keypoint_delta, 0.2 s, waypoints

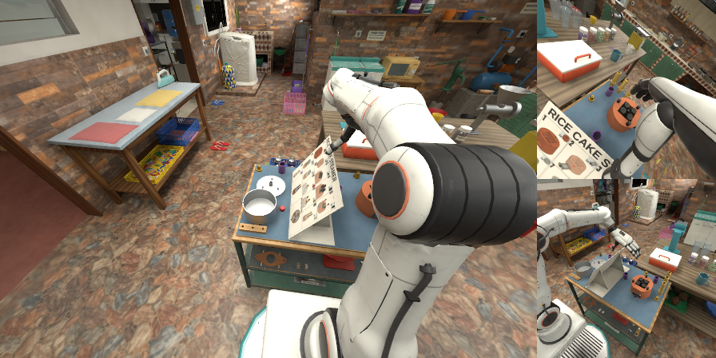R 342 428 586, 1 100 7, 100 -2 9, 136, tips 21 -36 164, 30 167 164, 6 169 165, -18 169 160, -40 165 132. Base. Camera 730, 0 71 71, 100 0 0

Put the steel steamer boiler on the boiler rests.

R439499496514509496514490494t500500500i500500500m500500500r500500500l500500501 B500500500
